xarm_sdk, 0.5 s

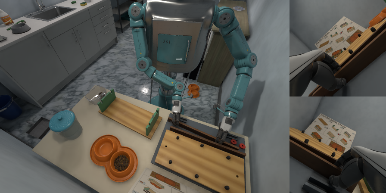R 471 100 36, 51 19 -84, 85 -25 46, 24, tips 15 27 124, 21 67 125, 4 67 126. L 535 330 40, 48 -14 -86, -83 24 -50, 20, tips 15 -29 125, 21 -64 126, 4 -65 126. Base. Camera 924 13 787, -63 -17 -76, -22 97 -3
right.set_servo_cartesian([470.9, 99.8, 36.2, 151.3, -16.6, 82.8])
right.set_gripper_position(216)
right.move_thumb(15.2, 27.4, 124.0)
right.move_index(21.2, 66.7, 125.0)
right.move_middle(4.1, 66.7, 125.5)
left.set_servo_cartesian([534.9, 330.0, 39.9, -149.9, 0.0, -105.9])
left.set_gripper_position(178)
left.move_thumb(15.3, -29.3, 124.7)
left.move_index(20.9, -64.2, 125.9)
left.move_middle(3.9, -64.7, 125.6)
base.move(0.0, 0.0, 0.0)

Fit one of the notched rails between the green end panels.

right.set_servo_cartesian([472.8, 104.9, 36.6, 148.5, -16.3, 83.6])
right.set_gripper_position(193)
right.move_thumb(15.3, 29.3, 124.5)
right.move_index(21.2, 64.8, 125.5)
right.move_middle(4.1, 62.7, 125.5)
left.set_servo_cartesian([534.9, 330.0, 36.9, -150.0, 0.0, -105.9])
left.set_gripper_position(127)
left.move_thumb(15.3, -33.3, 124.7)
left.move_index(20.9, -59.3, 125.9)
left.move_middle(3.8, -60.7, 125.6)
base.move(-0.1, 0.2, 0.0)
